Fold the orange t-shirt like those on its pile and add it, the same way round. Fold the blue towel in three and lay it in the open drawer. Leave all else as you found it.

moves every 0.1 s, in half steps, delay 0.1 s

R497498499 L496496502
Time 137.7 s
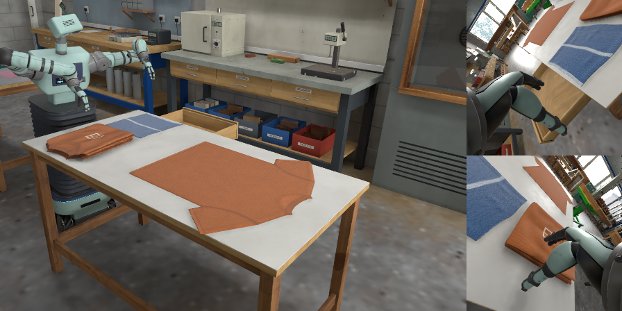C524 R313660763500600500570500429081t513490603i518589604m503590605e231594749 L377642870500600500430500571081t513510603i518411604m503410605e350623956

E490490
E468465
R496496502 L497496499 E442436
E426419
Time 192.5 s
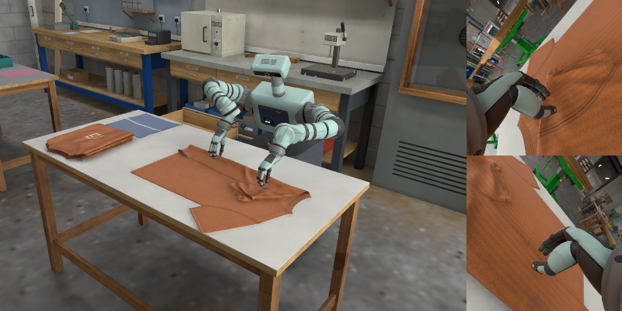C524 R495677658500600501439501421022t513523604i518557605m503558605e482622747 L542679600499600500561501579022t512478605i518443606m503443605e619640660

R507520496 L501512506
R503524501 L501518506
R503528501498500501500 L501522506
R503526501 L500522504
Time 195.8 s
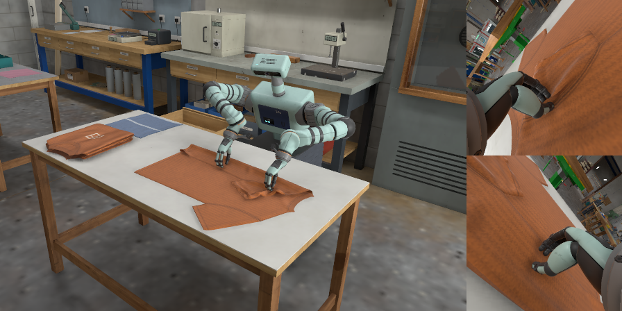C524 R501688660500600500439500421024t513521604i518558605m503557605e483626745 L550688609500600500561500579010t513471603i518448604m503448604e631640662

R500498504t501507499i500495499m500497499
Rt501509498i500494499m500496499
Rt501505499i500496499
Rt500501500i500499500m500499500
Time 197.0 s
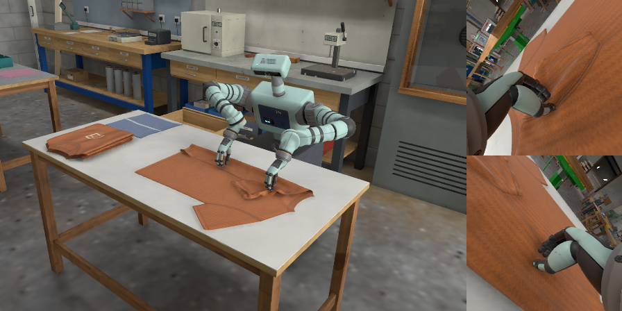C524 R501688660500600500439500421015t513526604i518553605m503554605e483626745 L550688609500600500561500579012t513473604i518447605m503448605e631640662

R499488505t499497500i500503501m500502500 L502488503t500503500i500497500m500497500
R499478505t500495500i500504501m500504500 L499480503t500504500i500497500m500496500
R497466506t500493500i500506500m500507500 L498472501t500509500i500492500m500491500
R495462507t500496500i500504500m500504500 L498466501t500504500i500497500m500497500
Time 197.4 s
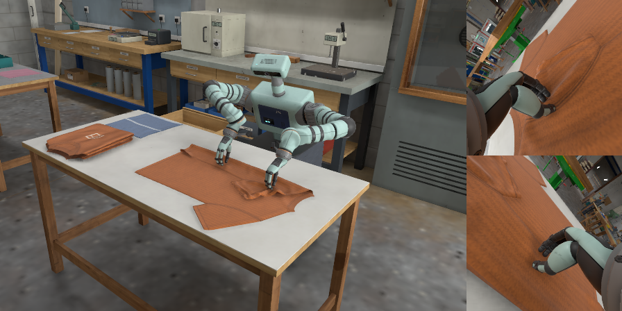C524 R501685661500600500439500421021t513522604i518557605m503556605e483624746 L550686609500600500561500579018t513475604i518445605m503445605e631640662

R493466508t500495500i500505500m500505500 L497468502t500507500i500494500m500493500
R490472510 L496474500t500505500i500496500
R483482514m500503500 L495482499500502500500
R474488524t500498500 L492486498500504500500
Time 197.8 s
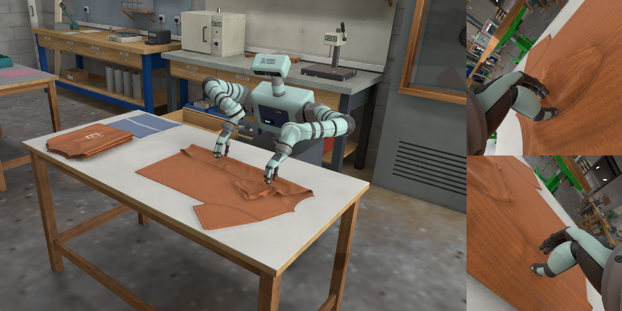C524 R499679662500600500439500421032t513517604i518562605m503562605e482621748 L550680608500600500561500579032t513483604i518438605m503438605e630638662

R461490533i500501500 L486486496500506500500
R453490543 L481486495500508500500
R444490550 L478488494500512500500
R436492557 L477490492498514501500i500499500
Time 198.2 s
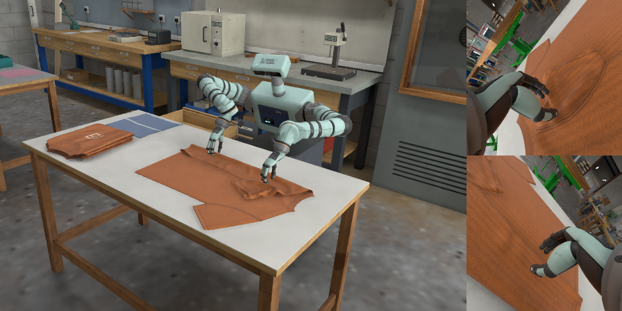C524 R490677670500600499439499421034t512516604i518563605m503563605e475618755 L546678607500600501566499575034t513484604i518438605m503437605e627638661

R433492561 L474490492498514501500
R430492563 L473490493500512500500
R428494564 L473490493500514500500
R431494560m500501500 L474492492498514501500t500501500m500499500
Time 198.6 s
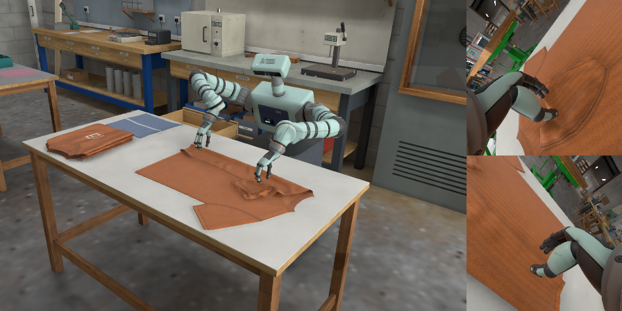C524 R475676682500600499439499421034t512516604i518563605m503563605e464617769 L541677604500600501573499568034t513484604i518437605m503437605e620639660

R436494557 L476492491498512501500
R443494553 L477492492500512500500
R450496545 L482494496500510500500
R459496537t500499500i500501500 L487494498498508501500
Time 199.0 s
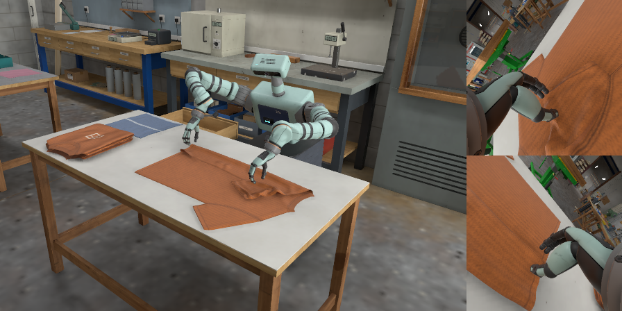C524 R461676694500600499439499421035t512516604i518563605m503564605e457617784 L535676602500600501580499561036t512485604i518437605m503436605e613641660

R473494525 L492494498498506501500
R486496515 L495496498
R495498507
hold
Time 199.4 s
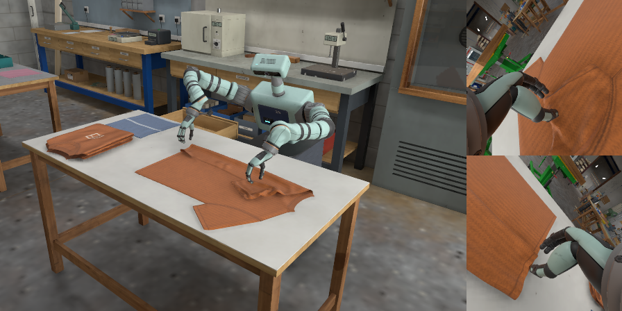C524 R456675699500600500439500421036t512515604i518564605m503564605e455618790 L533676601500600501582500558036t512485604i518437605m503436605e609641660

R501496502 L502496503
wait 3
L504496502
hold
hold
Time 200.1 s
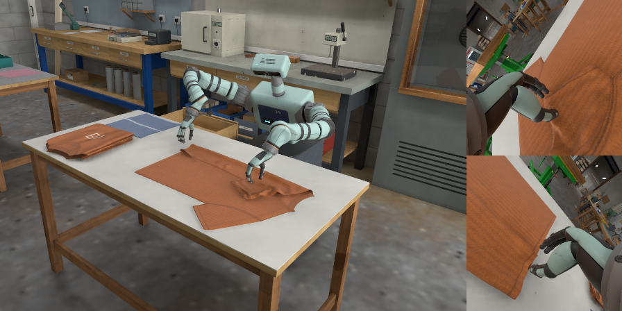C524 R456675699500600500439500421036t512515604i518564605m503564605e455618790 L533675601500600500582500558036t512485604i518437605m503436605e609641660

R500498500 L497498502500502500500
R498502497 L493502499
R496506493 L487508498500502500500
R495508491t500499500 L482514496t500501500i500499500
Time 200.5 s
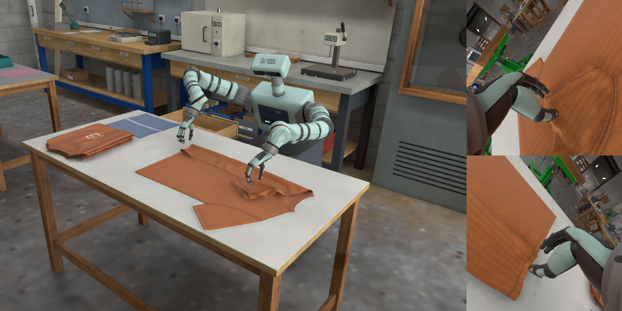C524 R455676698500600500439500421036t512515604i518564605m503564605e455619790 L532676600500600501582500557036t512485604i518437605m503436605e608642660

R494510490 L477518497500504500500
R491512489 L476518495
R492514491 L476518495498504501500
R495514491i500501500m500501500 L480518497m500499500
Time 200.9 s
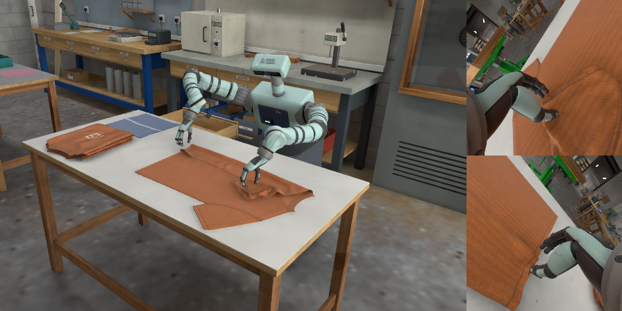C524 R454679695500600500439500421037t512514604i518564605m503564605e455620787 L528680599500600501583499555037t512485604i518436605m503436605e600644661

R496514493 L486518499497502499500
R498514497 L491514500
R500514500 L498510504
R501516502 L502510503500500500500
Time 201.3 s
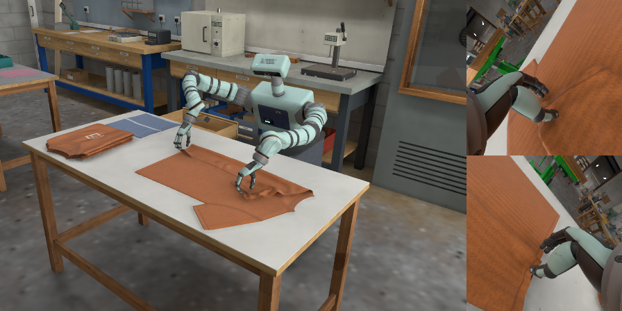C524 R452683694500600500439500421038t512514604i518564605m503565605e455622785 L524685597500600500585500553037t512485604i518436605m503435605e594646662

R501516502 L505508504
R501516502 L503508505
R501512502 L503506505
R501508502 L503502505
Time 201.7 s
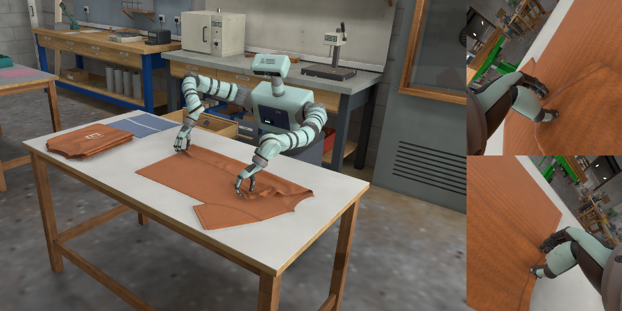C524 R452687693500600500439500421038t512514604i518565605m503565605e454624784 L524688597500600500585500553037t512486604i518436605m503435605e593648663

L503498505
hold
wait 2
Rt501499501 Lt501501500
L504496507
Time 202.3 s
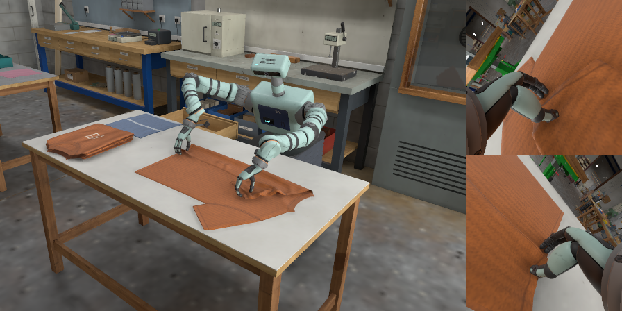C524 R452688693500600500439500421038t512514604i518565605m503565605e454625784 L524688597500600500585500553037t512486604i518436605m503435605e593648663

hold
hold
hold
R502498503t500502500i500498500m500498500 L504498507t500498500i500502500m500502500
R503498505t501508498i500495499m500497499 Lt500491499i500506499m500503499
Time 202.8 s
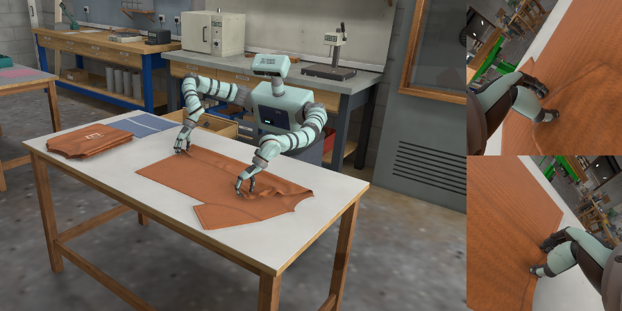C524 R452688693500600500439500421038t513514605i518565605m503565605e454625784 L524688597500600500585500553038t513486604i518436605m503435605e594648662

R506498506t501520495i500488497m500493498 L507496508t501478495i499514497m500508498
R506498506t503530490i499481495m500490497 L507496508t503466487i499522493m500512496
R503498505t504533485i499479493m500488496 L507496508t504467485i499522492m501513496
R503496505t503524488i499483494m500489497 L507496508t503479490m501511497
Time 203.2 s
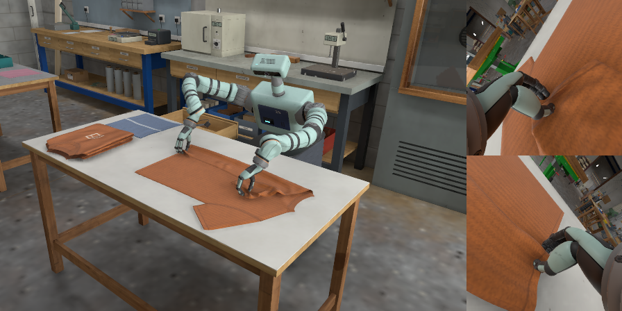C524 R453688694500600500439500421012t514531601i517553603m503558604e454625785 L524688598500600500585500553009t514467600i517449602m503443603e596648662

R504496507t502514494i500488496 L508496507t502488495i500512496m500506499
R504496507t502511496i500489497m500496501 Lt502490496i500512496m500504500
Rt502510497 L506498506t501491497i500512497m500504500
R503498505t501509497m501496500 L507498508t501490496i500513496
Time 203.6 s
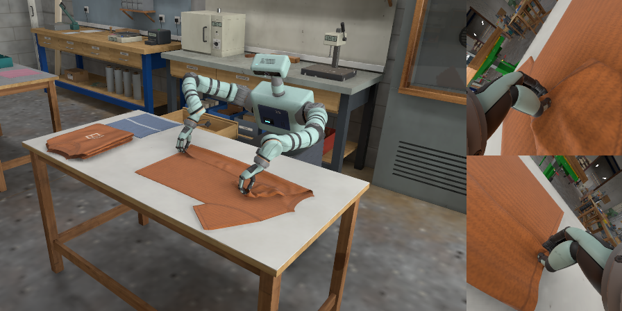C524 R454688695500600500439500421000t514540599i517550603m503550602e454624786 L525688598500600500585500553000t514462599i517450603m504450602e598648661

R506498506t501507498i500490497 L507496508t501491496m500505499
R506496506i500489497 L506496506t502488495i500514495m500506499
R503496505m500496499 L506496506e496496500
R503498505t501512495i500486495m500494499 L507496508t502483492i500517493m500507497
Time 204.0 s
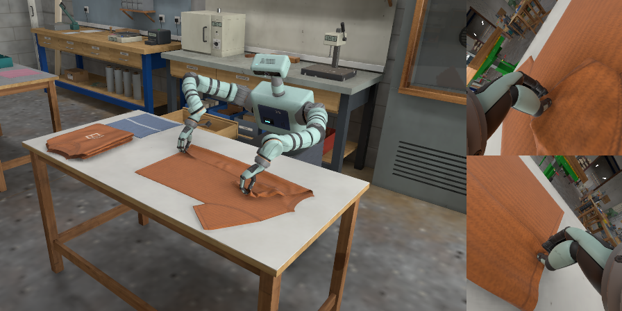C524 R454688696500600500439500421000t514539601i517550604m504549603e454624786 L526688599500600500585500553000t514462600i517451604m504451604e600648661

R506498506t502519489i500481492m500492497 L507496505t503478488i500521490m500509496
R506496506t503522487i499480490m500491496 L506496506t504476486i500522489m500509495
R504496507t503524485i500478489m500490495 L507498508t503475485i499523488m501510495
Rt504525484 Li498524488m501507497
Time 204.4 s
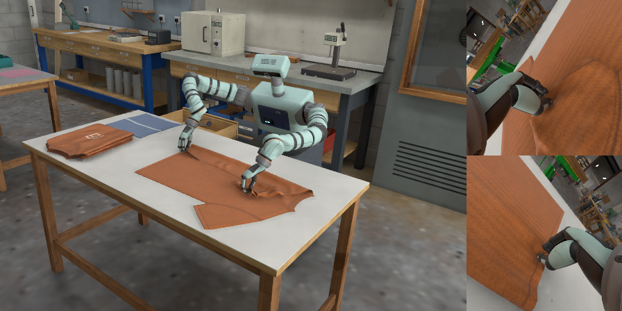C524 R455688697500600500439500421000t513539601i516549605m504547604e453624787 L527688600500600500585500553000t515462601i518451605m503455603e602647660

R502498503i499477488m501490495
Rt503525484 Lt503475485i498525488
Lt503474484m500507497
hold
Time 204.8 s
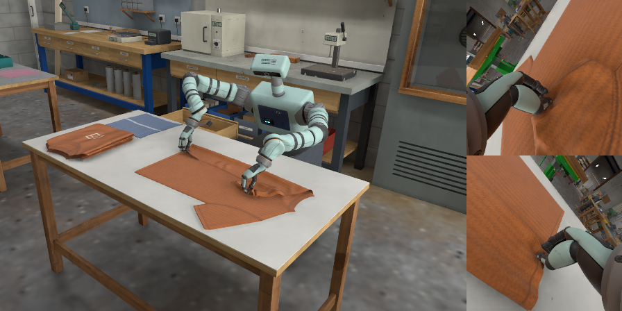C524 R455688697500600500439500421000t514540601i517549605m504546604e453624787 L528688600500600500585500553000t515461601i518451605m504457602e603647660

Li498526487
Lt503473483
Lm501507497
Li498527486
hold
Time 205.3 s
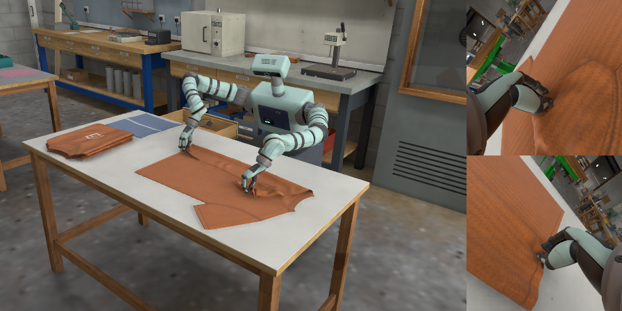C524 R455688697500600500439500421000t514540601i517549605m504546604e453624787 L528688600500600500585500553000t515461602i518451606m503459602e603647660

Lt503472483
Lt503472482i498528486
Lm502506497
R501496502 L503496505t503471481i498529485
R502494503 L506492506m502507496
R503490505 L507484508
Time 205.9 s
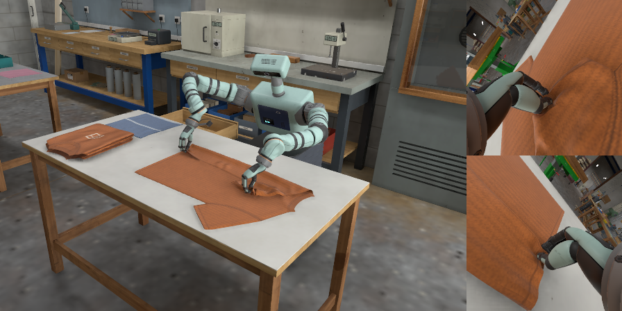C524 R455688697500600500439500421000t514540601i517549605m504546604e453624787 L528688600500600500585500553000t515461602i518451606m503460603e603647660

R506484506 L509474511500498500500
R507480508 L511464515500496500500
R507476508 L513458515500496500500
R507476508 L513456515500496500500
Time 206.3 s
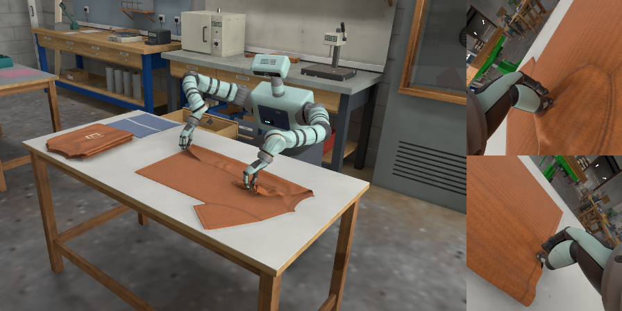C524 R456686698500600500439500421000t514540601i517549605m504546604e453623788 L529684602500600500584500555000t515461602i518451606m503460603e606645660

R505478509 L513458515
R504478507 L512462514500498500500
R504482507 L509470511
R503488505 L507480508500498500500
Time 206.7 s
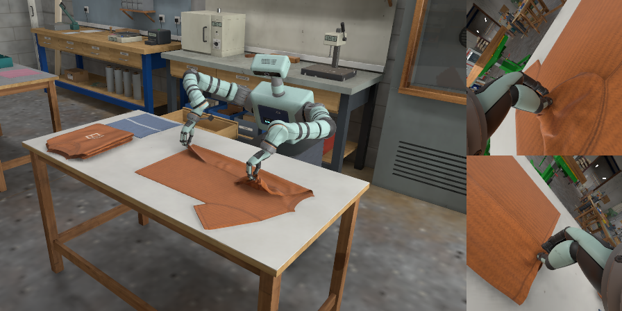C524 R457681699500600500439500421000t514540601i517549605m504546604e454621790 L532675604500600500582500557000t515461602i518451606m503460603e611640660

L503488505
hold
hold
hold
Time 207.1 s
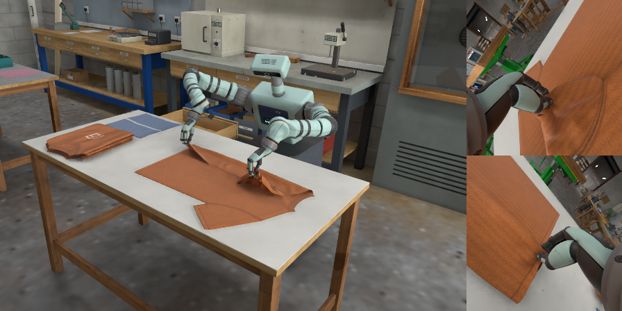C524 R457680700500600500439500421000t514540601i517549605m504546604e454620790 L532673605500600500582500557000t515461602i518451606m503460603e611639660

hold
hold
L501496502
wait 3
R504494502 L506488506
R505490504 L510476510500498500500
R505484509 L513462515
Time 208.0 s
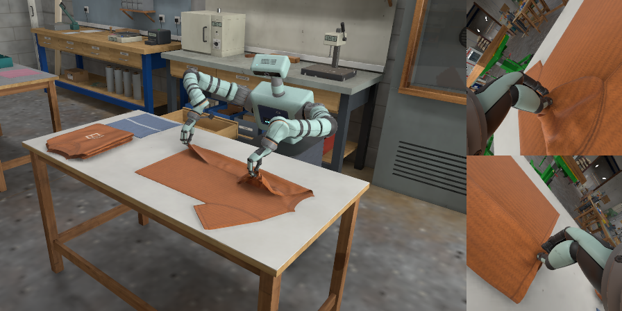C524 R457680700500600500439500421000t514540601i517549605m504546604e454620790 L533672605500600500582500557000t515461602i518451606m503460603e612639660

R506482510 L519452521500498500500
R509480511 L524446526500496500500
R510480513 L526444526
R510482513 L527446528500496500500
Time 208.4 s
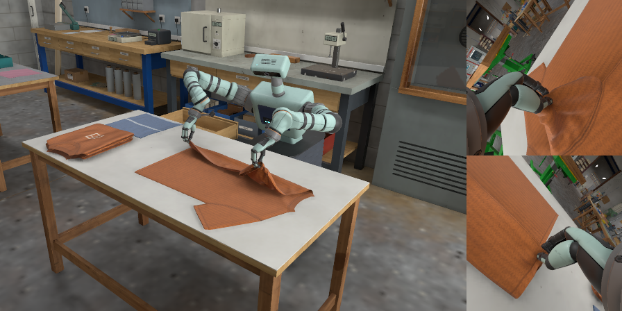C524 R458677701500600500439500421000t514540601i517549605m504546604e454619792 L536663609500600500580500559000t515461602i518451606m503460603e617634661

R509482511 L527452531503494501500e523476508
R509484511 L528458533503494501500e526478508
R510486513 L529464532500494500500e526482506
R508488514 L531468535500492500500
